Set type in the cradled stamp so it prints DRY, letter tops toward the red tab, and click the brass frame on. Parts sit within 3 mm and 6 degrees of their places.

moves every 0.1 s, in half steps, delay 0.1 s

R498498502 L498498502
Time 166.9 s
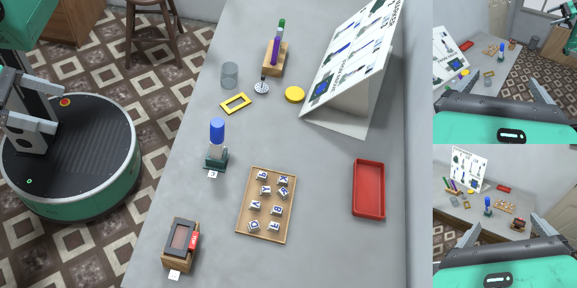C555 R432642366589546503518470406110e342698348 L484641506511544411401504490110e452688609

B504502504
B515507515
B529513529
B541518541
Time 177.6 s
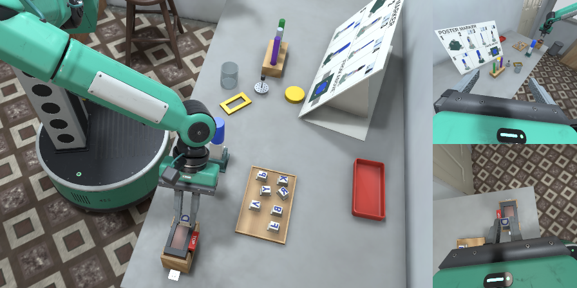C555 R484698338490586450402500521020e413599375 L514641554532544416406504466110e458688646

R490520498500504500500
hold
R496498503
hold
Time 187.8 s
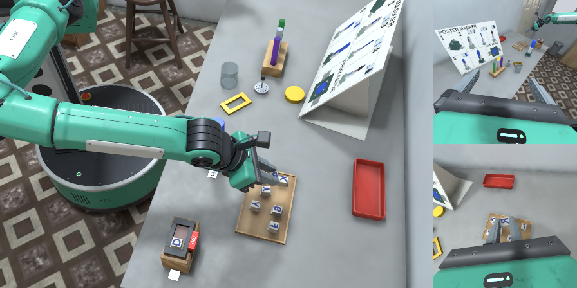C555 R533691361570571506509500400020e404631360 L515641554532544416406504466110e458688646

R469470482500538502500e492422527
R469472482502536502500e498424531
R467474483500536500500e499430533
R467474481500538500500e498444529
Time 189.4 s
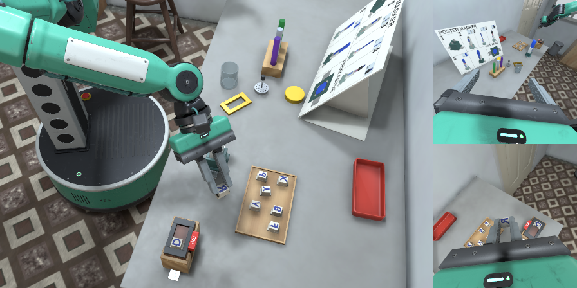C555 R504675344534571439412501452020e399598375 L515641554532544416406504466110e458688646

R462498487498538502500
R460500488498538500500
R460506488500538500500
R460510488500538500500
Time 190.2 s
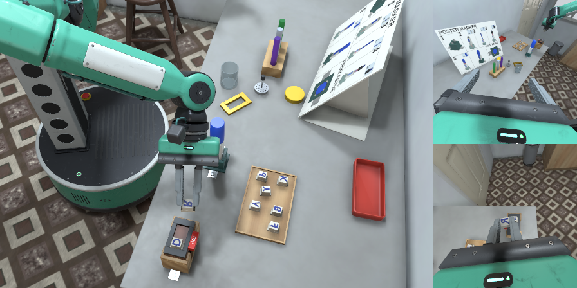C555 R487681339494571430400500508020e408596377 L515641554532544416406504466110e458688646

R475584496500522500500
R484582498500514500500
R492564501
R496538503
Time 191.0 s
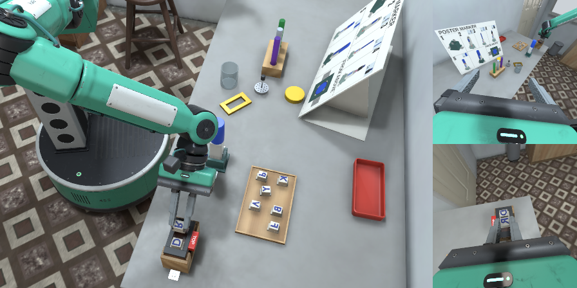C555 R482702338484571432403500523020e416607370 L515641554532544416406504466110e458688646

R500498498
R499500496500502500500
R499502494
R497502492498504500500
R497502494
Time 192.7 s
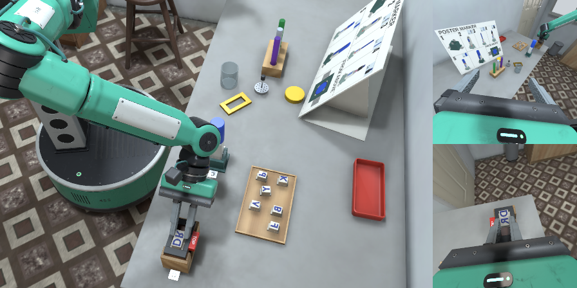C555 R483708334482571432403500526020e419612368 L515641554532544416406504466110e458688646

hold
R498500500502502500516
hold
R498498500500500500500
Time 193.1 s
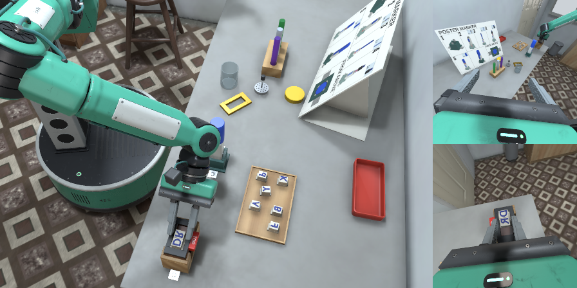C555 R482709334482571432404500526036e419612368 L515641554532544416406504466110e458688646

hold
R498486502
R498470502
R505450507e496472515
R518432515500496498500
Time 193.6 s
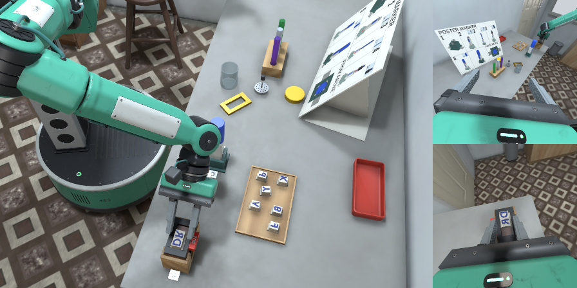C555 R483706334482571432403500526036e418611368 L515641554532544416406504466110e458688646

R537434531502494500500
R557452546502492500500
R575478554502490500500
R579498557502490500500e565520503
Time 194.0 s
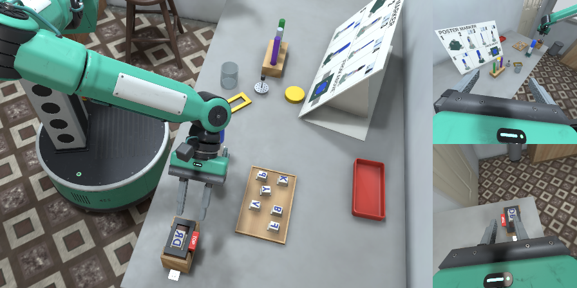C555 R491693341485572432402500522036e419606371 L514641554532544416406504466110e458688646

R577510559502490500500e574518509
R577518559502490500500e579514517
R576526560504490497500e583510526
R574532560504490497500
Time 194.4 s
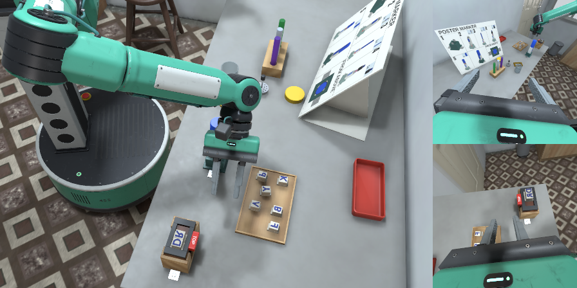C555 R509695353489573432401499515036e434610373 L515641554532544416406504466110e458688646

R571540558504490499500
R569548557504490499500
R560556550502490498500
R549562541502492498500
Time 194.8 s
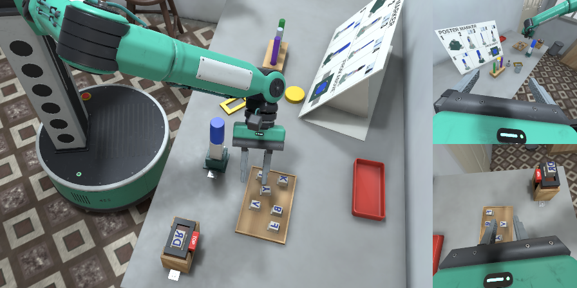C555 R525704365494575434400499508036e453612381 L515641554532544416406504466110e458688646

R532560528502494498500
R514550514
R503532506
R498512502
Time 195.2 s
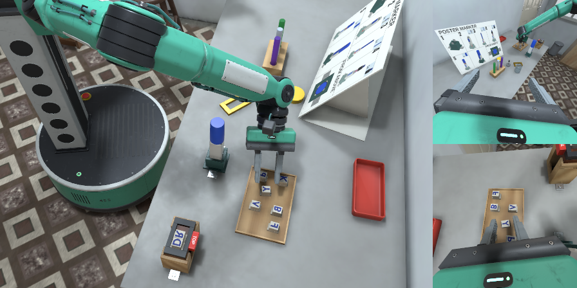C555 R533717372497575434400500504036e464618387 L515642554532544416406504466110e458688646

hold
hold
hold
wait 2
R498496498
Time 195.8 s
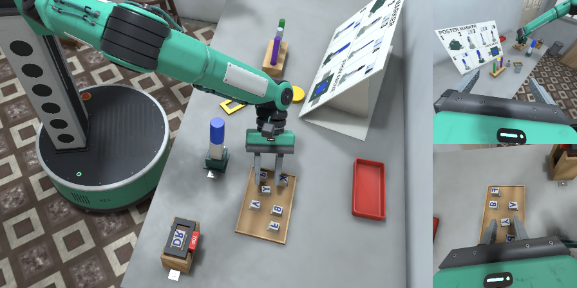C555 R533719372498575434400500504036e465618387 L515641554532544416406504466110e458688646

hold
hold
hold
R499512492500500500495
R500524484502498500500
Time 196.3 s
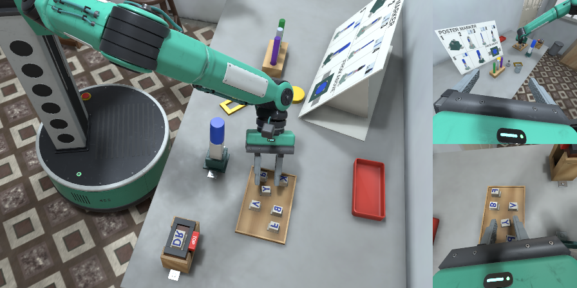C555 R533719371498575434400500504036e465618387 L515641554532544416406504466110e458688646

R498528486
R497524494500500500500
R498512500
R498502502
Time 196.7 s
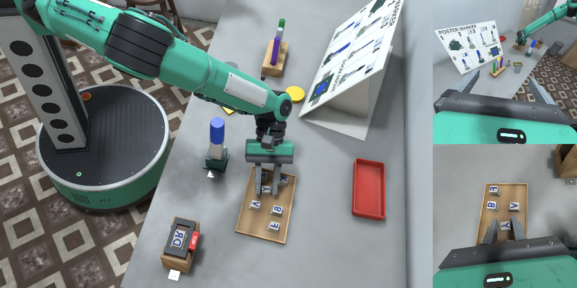C555 R533725369498575434400500503031e467622387 L515641554532544416406504466110e458688646

hold
hold
R498498500500500500478
hold
hold
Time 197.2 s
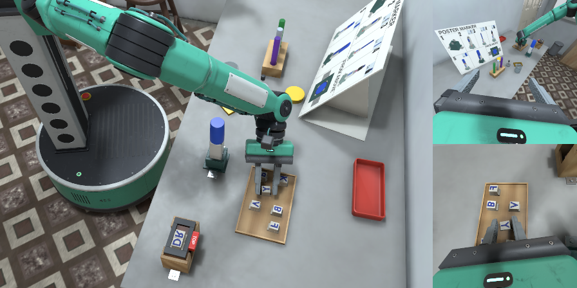C555 R533725369498575434400500503023e467622387 L515641554532544416406504466110e458688646

hold
R498486500
R498466500
R497442496500494500500
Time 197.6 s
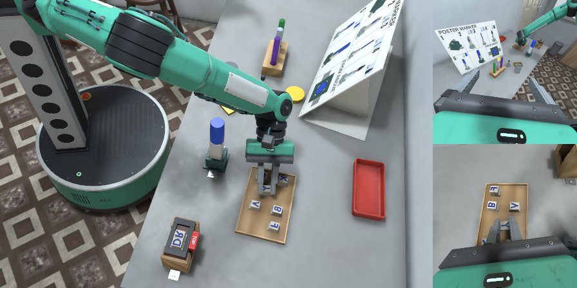C555 R533724369498575434400500503020e467622387 L515641554532544416406504466110e458688646

R495418491500488500500
R494414485500480500500
R491424477500470500500
R490442473498464500500
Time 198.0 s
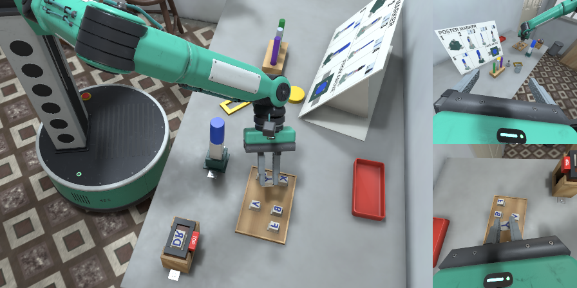C555 R533707366506576435400500491020e457614383 L514641554532544416406504466110e458688646

R490456473498464498500
R490466475500464498500
R491472477500464500500
R489476477500464500500
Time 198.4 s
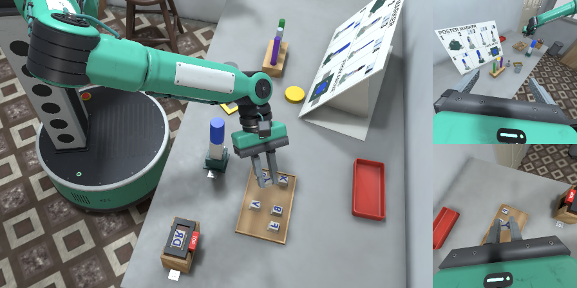C555 R531699360524576439407500463020e440613374 L515641554532544416406504466110e458688646

R487478478500464498500
R485480480500464498500
R485482482500464498500
R485484482500464500500e451488495
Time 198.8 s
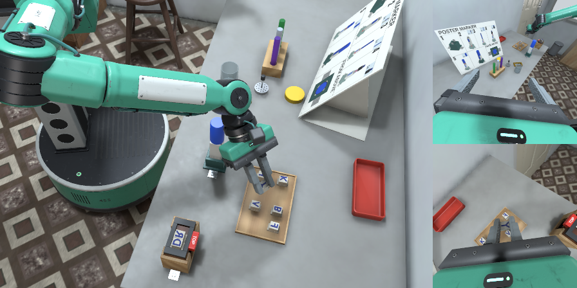C555 R528695355540576448421500439020e424617367 L514641554532544416406504466110e458688646

R485486482498464500500e458476504
R483486482500464500500e458476506
R482488485500464500500e463478508
R482488485500464498500e469476509
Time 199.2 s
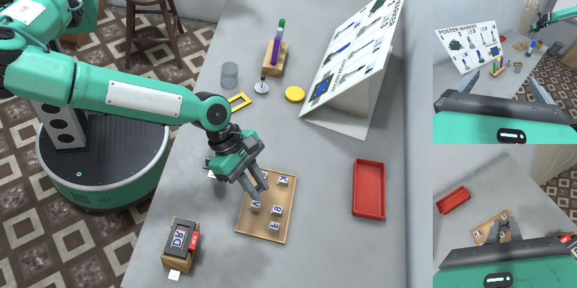C555 R525693351553576461441500419020e413612367 L515641554532544416406504466110e458688646

R480492487500464498500
R480490487500464500500
R480490487500464500500
R478492487500464500500
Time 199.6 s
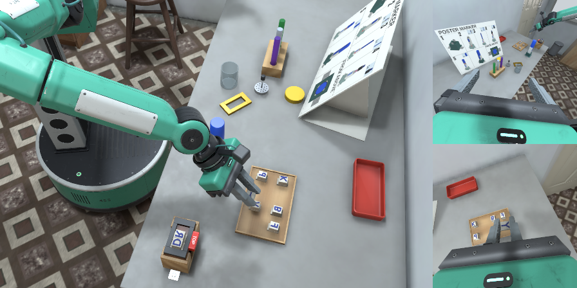C555 R521691348561575477465500406020e405608369 L515641554532544416406504466110e458688646

R478494487500464500500
R478494489500464500500
R476494491500462500500
R475496492500462498500
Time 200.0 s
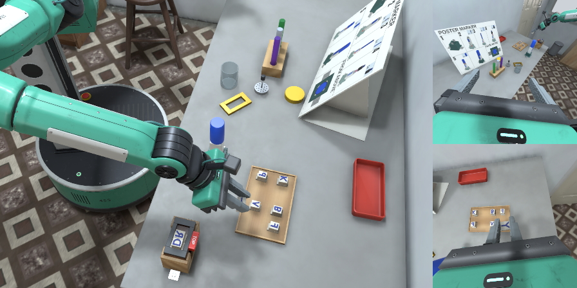C555 R517691345565576495492501400020e394618364 L514641554532544416406504466110e458688646

R475496492498462498500
R475496494498462500500
R473498494500462500500
R471498492500462500500
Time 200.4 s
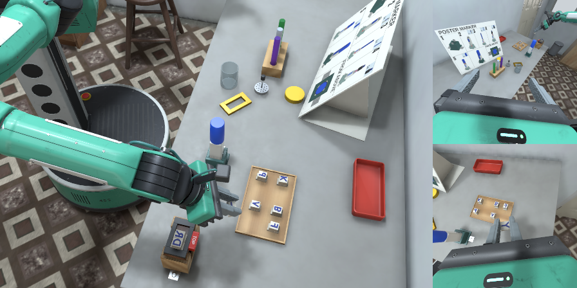C555 R511691343564575514520500402020e388630361 L515641554532544416406504466110e458688646

R471498492500464500500
R469500494500464500500
R469500494498464500500
R469500494498464500500
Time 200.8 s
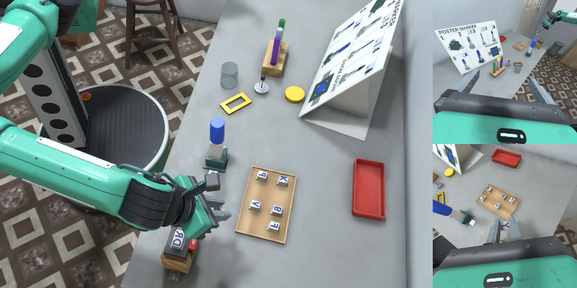C555 R505691341558575531547501412020e387636360 L515641554532544416406504466110e458688646

R467502495500462500500
R467504495500462500500
R467502495500464500500
R465504497500464500500
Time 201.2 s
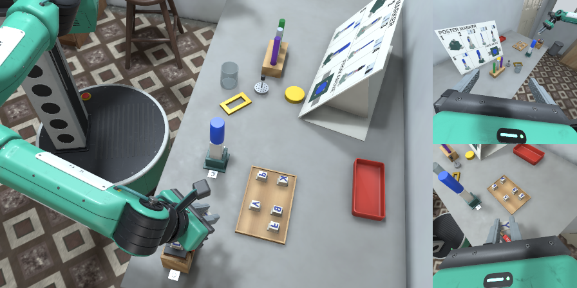C555 R498692340547575546570500428020e390640359 L515641554532544416406504466110e458688646

R463504497500464500500
R463506497500464500500
R463510495500464500500
R463512495500464500500
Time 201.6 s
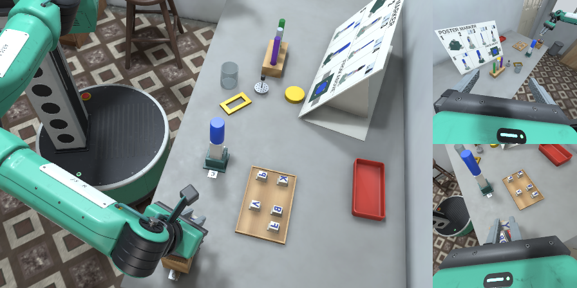C555 R491694339533575557587500450020e394643358 L515641554532544416406504466110e458688646

R463514497500464500500
R469520498498470500500
R478526499498480500500
R486522500500490500500
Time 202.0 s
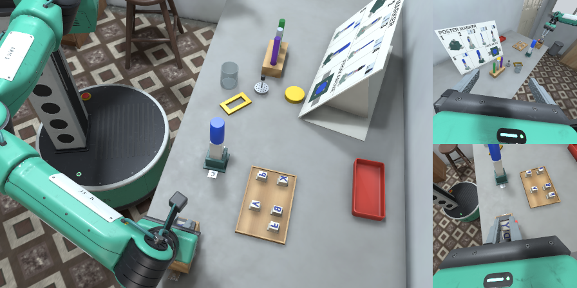C555 R484698338518575563596500472020e398645357 L515641554532544416406504466110e458688646

R492508501500496500500
hold
hold
hold
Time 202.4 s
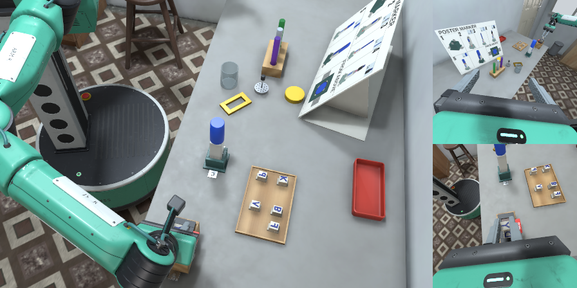C555 R483701338516575564597500475020e399645357 L515641554532544416406504466110e458688646

hold
R498498502
hold
hold
R498496502
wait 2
R499500506
R499502510
R500500512
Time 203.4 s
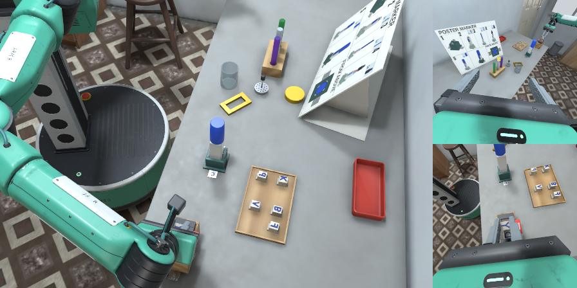C555 R483701338516575564597500475020e399645357 L515641554532544416406504466110e458688646

R502500512500498498500
R502502512
R502502512
R499502510
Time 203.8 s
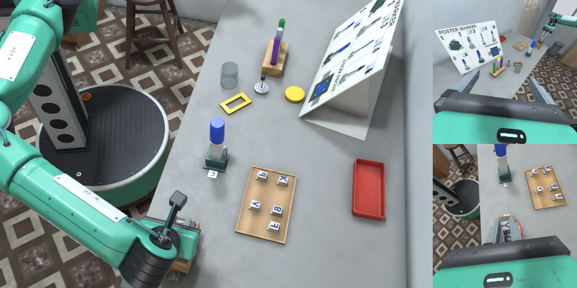C555 R484702340516575564597500476020e399645357 L515641554532544416406504466110e458688646

R499502510500498500500
R499506508
R499508506
R499508504
